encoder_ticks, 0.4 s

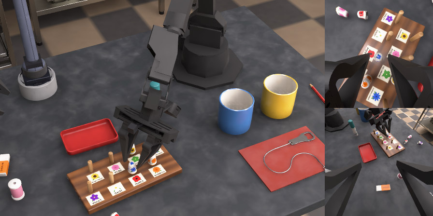R joints 58 -12 124 27 22 144, 251 -93 187, 24 71 -66, 96 -29 3, 66. L joints 40 11 116 19 24 150, 388 155 52, 28 -42 -86, -82 -57 0, 34. Camera 1148 -41 907, -70 25 -67, 33 94 -1
2713,1907,3464,2355,2297,3681,66,2508,2176,3370,2262,2324,3750,34

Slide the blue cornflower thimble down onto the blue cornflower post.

2713,1907,3464,2355,2297,3681,66,2508,2180,3372,2265,2319,3747,27
